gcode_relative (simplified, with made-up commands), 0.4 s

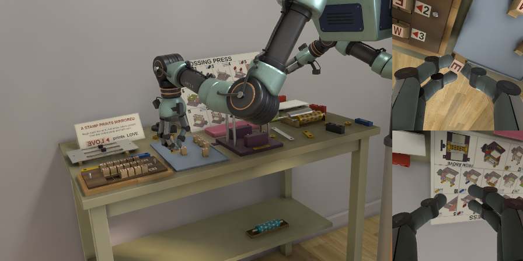R 454 -243 205, 82 -1 -58, 2 100 1, 29, tips 0 -24 146, 12 22 147, -12 22 147. L 438 375 87, 0 0 -100, -5 -100 0, 6, tips 0 13 144, 12 -14 147, -12 -7 145. Base. Camera -429 1104 479, 69 -65 -30, -70 -71 -7

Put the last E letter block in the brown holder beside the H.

T1 G91 G1 X-0.1 Y0.7 Z0.2 A0.0 B0.0 C0.0 S28.8
T2 G91 G1 X31.9 Y82.6 Z1.2 A1.8 B-0.7 C-36.8 S0.0
T2 M100 (index) 0.0 1.4 -0.7
T2 M100 (middle) 0.0 1.2 -0.7
